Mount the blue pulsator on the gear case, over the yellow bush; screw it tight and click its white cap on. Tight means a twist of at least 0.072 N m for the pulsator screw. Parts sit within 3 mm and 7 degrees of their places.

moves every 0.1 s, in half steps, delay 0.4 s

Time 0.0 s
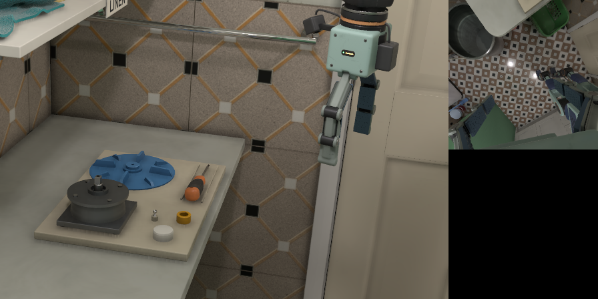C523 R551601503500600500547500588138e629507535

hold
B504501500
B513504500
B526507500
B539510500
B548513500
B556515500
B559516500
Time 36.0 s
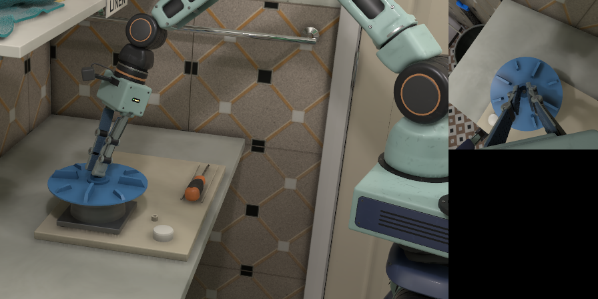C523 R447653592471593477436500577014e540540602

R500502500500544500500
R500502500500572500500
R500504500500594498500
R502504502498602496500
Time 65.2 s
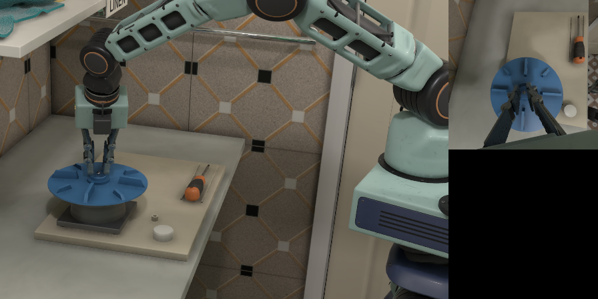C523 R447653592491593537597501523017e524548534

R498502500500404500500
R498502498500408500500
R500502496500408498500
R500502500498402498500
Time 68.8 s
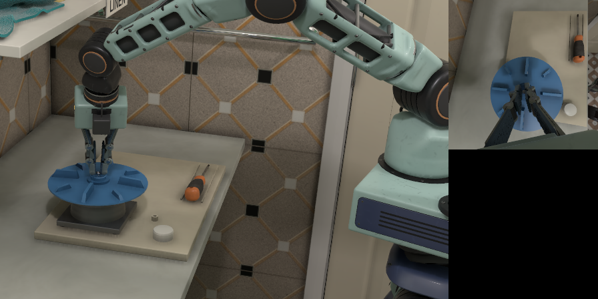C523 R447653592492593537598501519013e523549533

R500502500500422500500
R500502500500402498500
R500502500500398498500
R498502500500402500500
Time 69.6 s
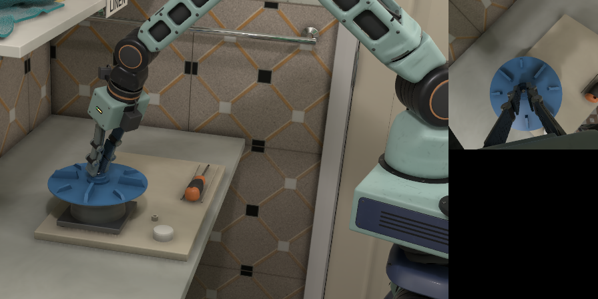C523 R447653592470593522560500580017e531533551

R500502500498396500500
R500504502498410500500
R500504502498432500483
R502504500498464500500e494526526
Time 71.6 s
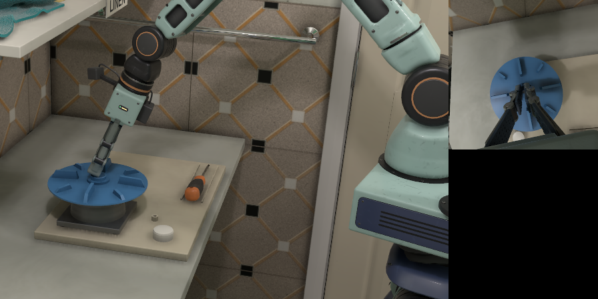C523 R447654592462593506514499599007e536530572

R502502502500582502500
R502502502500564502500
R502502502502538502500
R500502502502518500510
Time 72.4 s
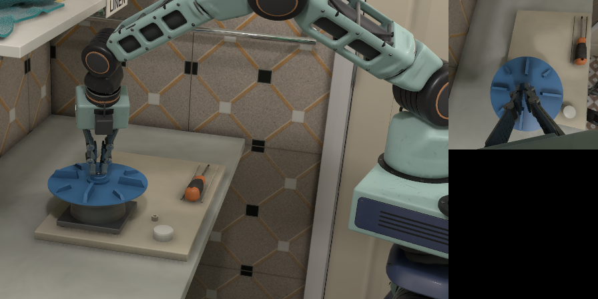C523 R447654592491593537597501522007e524548532

R500502500500460500500
R500502500500432498500
R500502500500408498500
R498502500498398498500
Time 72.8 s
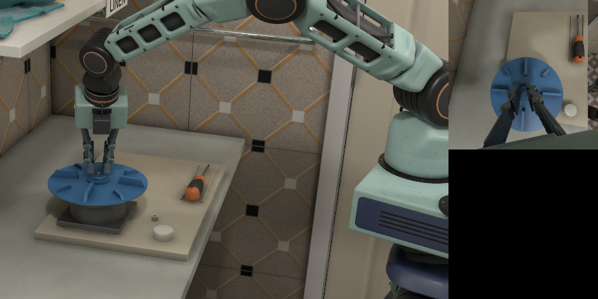C523 R447653592492593537598501519017e523549532

R500502498498400498500
R502502496500404500500
R502502496500406500500
R500502496500406498500
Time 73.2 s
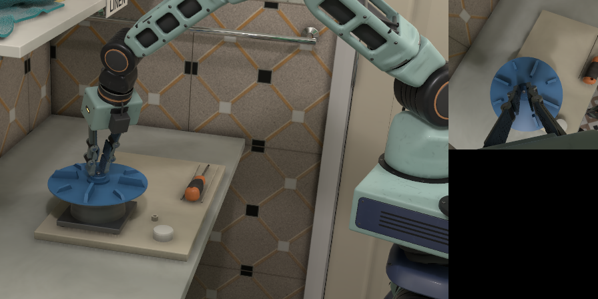C523 R447653592476592530579500561017e528538541

R500502498498402500500
R500502498498394500500e520540631
R500502500498402500500
R498504500498422500483
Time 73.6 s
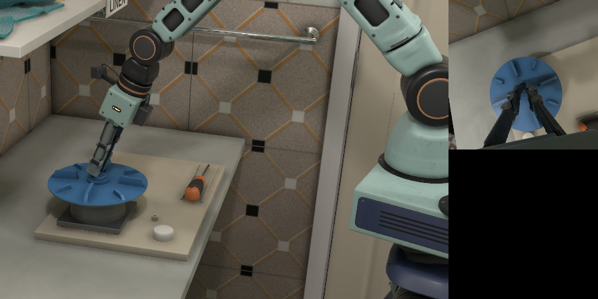C523 R447653592463593507518499598017e535530570

R500504500500452500500
R500504500500480500500
hold
hold
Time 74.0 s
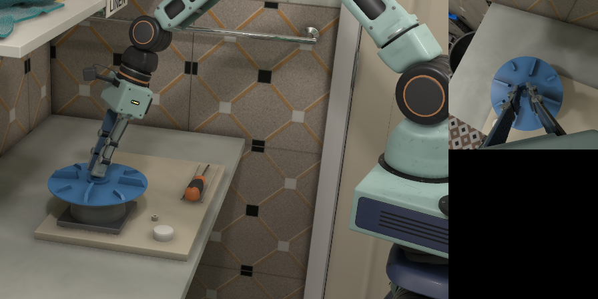C523 R447654592468593480447500585017e539536596

hold
hold
R500502500500518500500
R500502500500544500500
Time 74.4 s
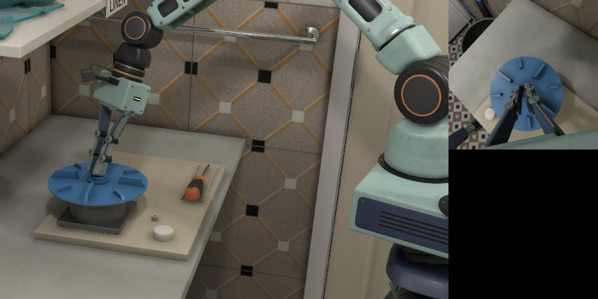C523 R447654592473593474429500571008e539541601

R500502500500572500500
R500504500498596498500
R500504502498602498500
R500504502498598498500
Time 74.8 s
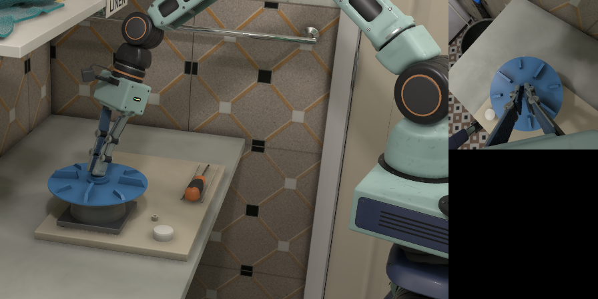C523 R447654592472593475433500574007e539540600

R500504502498592498500
R500504502498592498500
R502504504498594500500
R502504504498598502500
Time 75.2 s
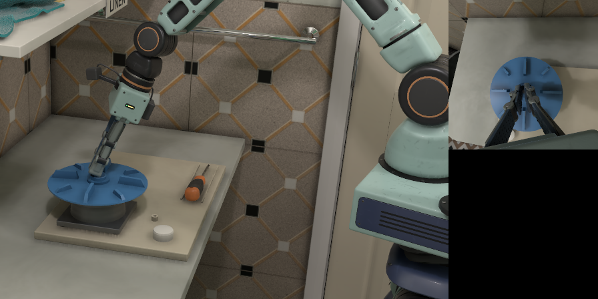C523 R447654592462592498492499600007e538530581

R502504504500604502500
R502502504500592500500
R502502502500572502500
R502502502502544502500
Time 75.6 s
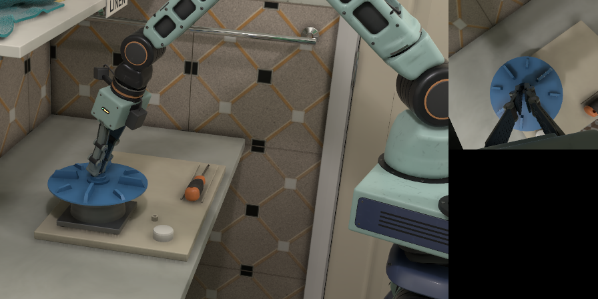C523 R447654592470593522559500581007e531533551

hold
hold
R500502502500500500510
R500502502500500500509
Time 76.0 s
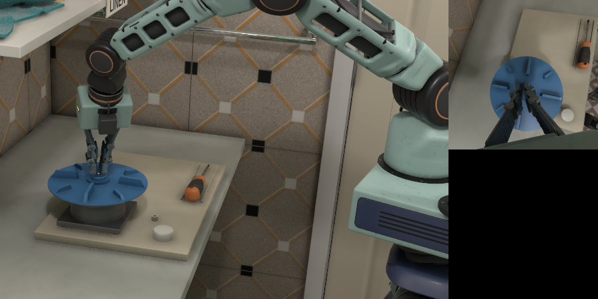C523 R447654592490593536596501526007e524547533

hold
hold
R502504498500498498500
R502502500500476498500
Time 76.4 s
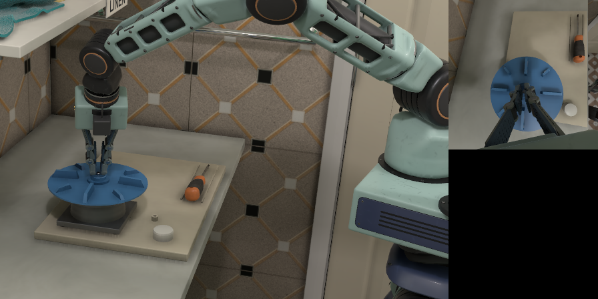C523 R447654592492592537598501519009e523549532

R500502500500448498500
R500502502498420498500
R500502502498402498500
R500502500500396500500
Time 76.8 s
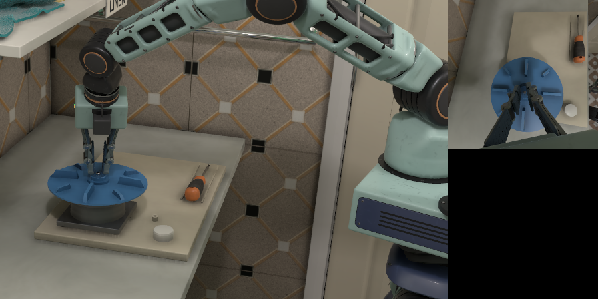C523 R447653592492592537598501519016e523549532

R498502498500402500500
R498502498500406498500
R500502498500406498500
R502502498498406498500
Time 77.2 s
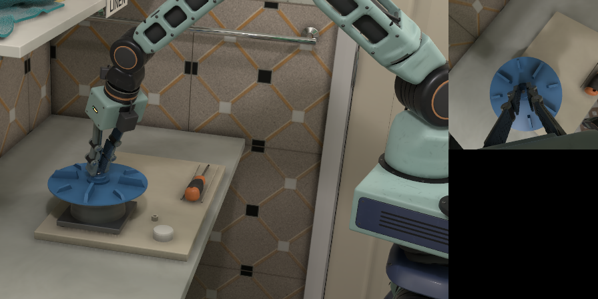C523 R448653592472593525567500574017e529537544

R500502498498398500500
R500502500498396500500e515544619
R500502502498410500500
R498504500498432500483
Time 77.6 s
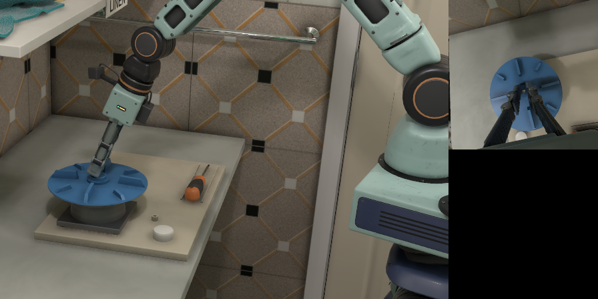C523 R447653592463593505511499599017e536530573

R498504500500464500500
R500504498500488500500
hold
R500502500
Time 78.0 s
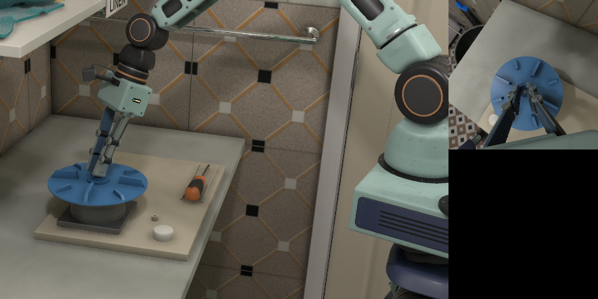C523 R447654592471593477437500578017e539537597

hold
R500502500500506500500
R500502500500528500500
R500502500500554500500
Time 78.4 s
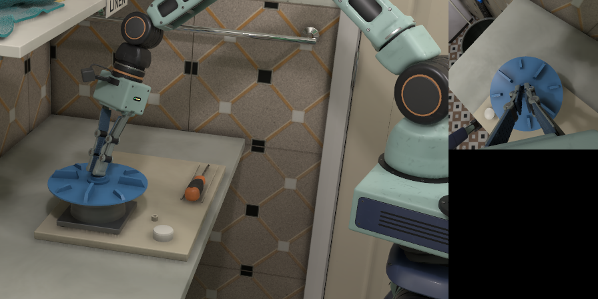C523 R447654592473593474429500570007e539541601

R500502500500578498500
R500502500498594498500
R500504502498598498500
R500504502498596498500
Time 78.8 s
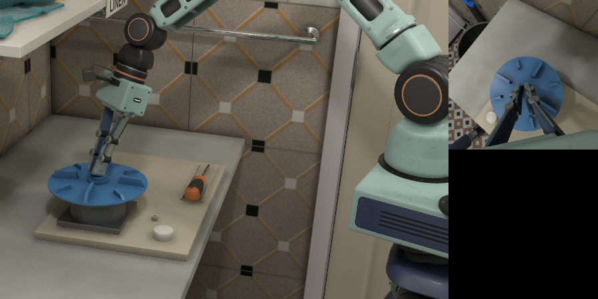C523 R447654592469593478440499580007e539539599

R500504502498592498500
R502504502498592500500
R502504504498594500500
R502504504498598500500
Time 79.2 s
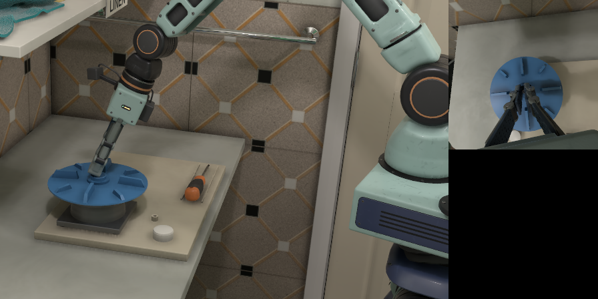C523 R447654592462593502505500600007e537530579

R502502504500598502500
R502502502502584502500
R502502502502564502500
R502502502502538502500
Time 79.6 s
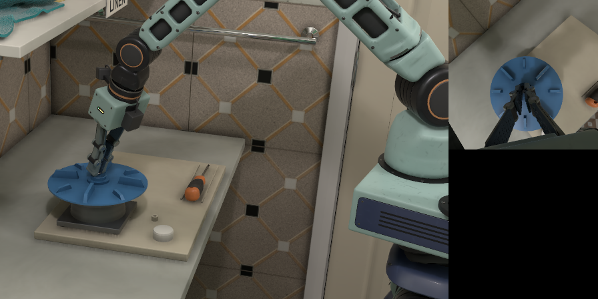C523 R447654592473593525569500572007e531534549

R502502502500518502510
R500502502500506500509
hold
hold
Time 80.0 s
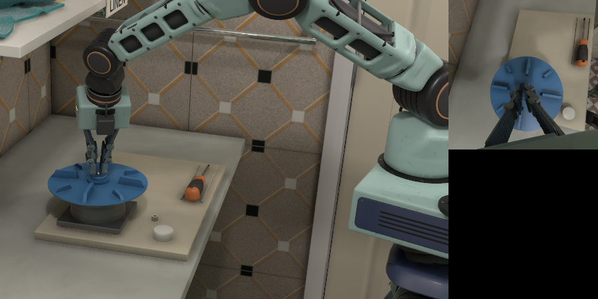C523 R447654592491593537597500524007e524548533

R500502500500488500500
R500502500500460500500
R500502500500432498500
R500502502500408498500
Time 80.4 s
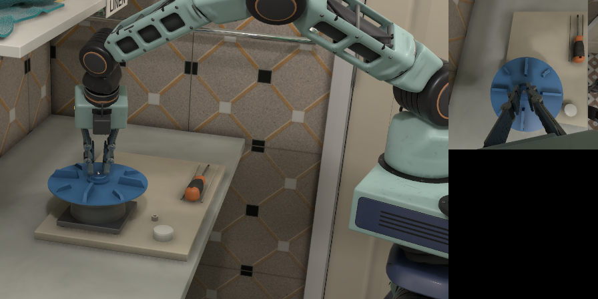C523 R447653592492592537598501519016e523549532

R498502502498398498500
R498502502498400498500
R498502500500404500500
R500502498500406500500
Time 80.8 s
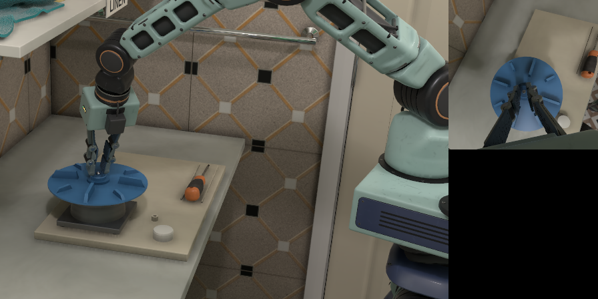C523 R447653592480593532585500553017e526543536

R502502496500408498500
R500502498498402498500
R498502498498396498500e518540629
R500502502498404500500
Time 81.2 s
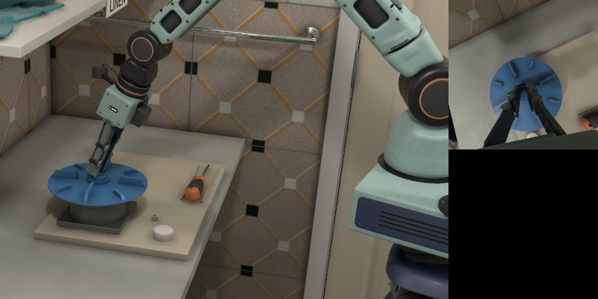C523 R447653592463592510526500597017e534530562

R500504500498422500483
R500504502498452500500
R500504500500478500500
hold
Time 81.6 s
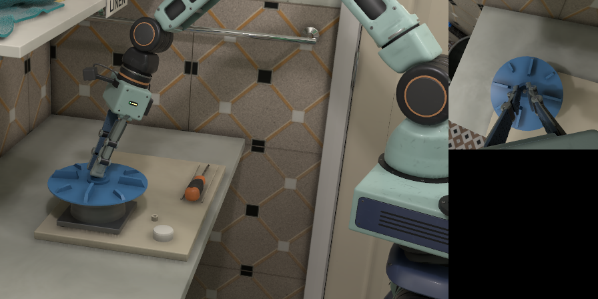C523 R447654592467593483454499589017e539534591

hold
hold
hold
R500502500498518500500
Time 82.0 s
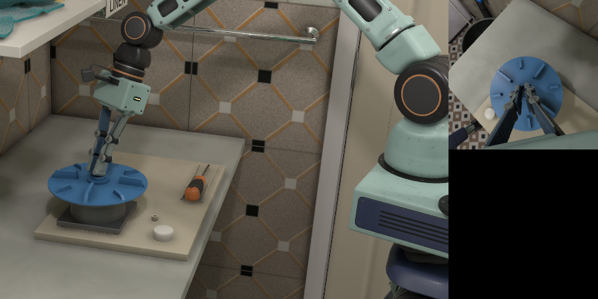C523 R447654592474593474429500570008e539541601

R500502500498546500500
R500502500500574500500
R500502500500594498500
R500504502498602496500
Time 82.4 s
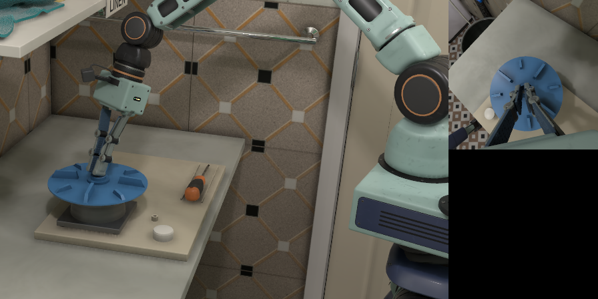C523 R447654592473593474430500572008e539541601

R500504502498598498500
R500504502498594498500
R500504502498592498500
R502504504498592500500
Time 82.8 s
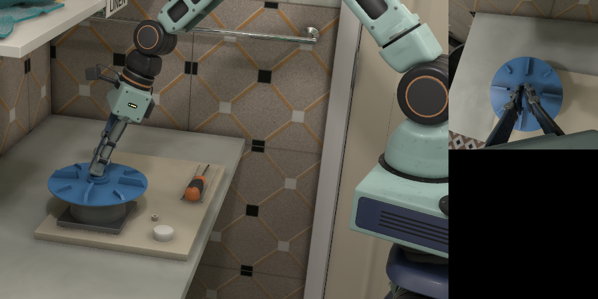C523 R447654592462592494482499598007e539532588

R502504504498600502500
R502504504500606502500
R500502502502592500500
R502502502502572502500
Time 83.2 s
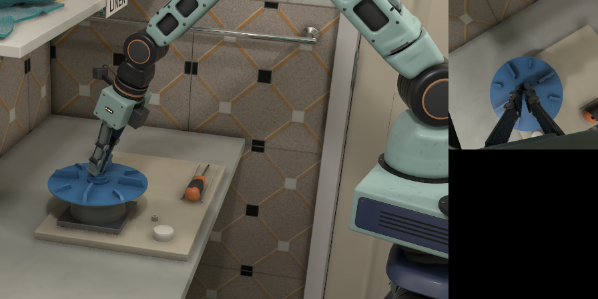C523 R447654592468593519551500586008e533531558

R502502502500544502500
hold
hold
R500502502500500500510
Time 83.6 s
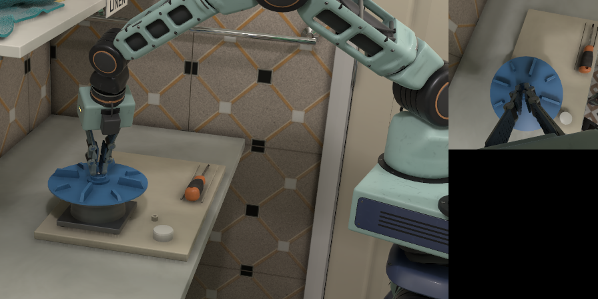C523 R447654592488593536595500532008e525545534

R500502502500500500509
hold
hold
R500504500502498498500
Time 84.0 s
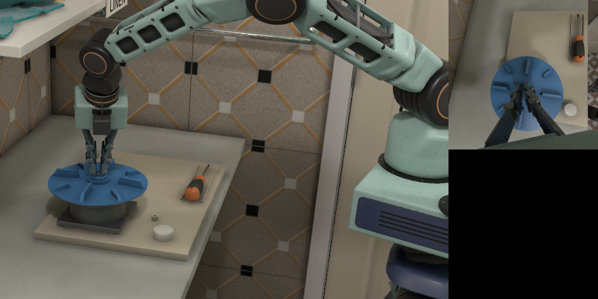C523 R447654592492593537598501519008e523549532

R500502500502476498500
R500502500500448500500
R502502502498422500500
R500502502498402498500
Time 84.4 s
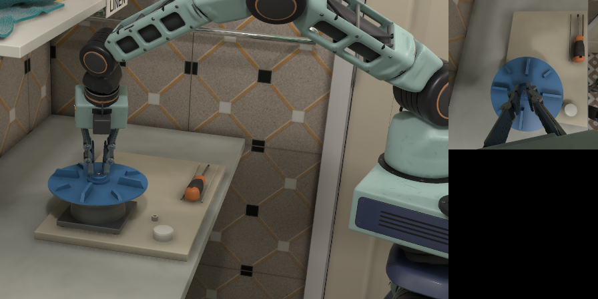C523 R447653592492593537598501519016e523549532

R498502500500398498500
R498502500500402500500
R498502498500406498500
R500502498500406498500
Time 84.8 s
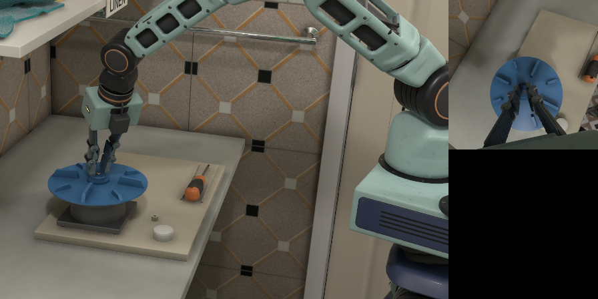C523 R448653592477593530580501560017e527541538

R500502498498406498500e526508635
R500502498498400498500
R500502498498396500500
R500504502498410500500
